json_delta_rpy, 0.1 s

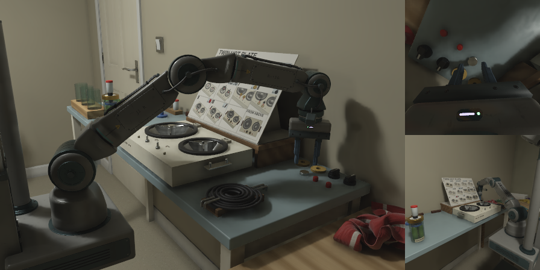R 664 -244 46, -2 0 -100, -73 68 1, 42. Base. Camera -83 -899 412, 49 82 -29, 86 -51 0

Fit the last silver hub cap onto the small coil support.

{"arm": {"position": {"x": -0.3, "y": 0.1, "z": -1.0}}}
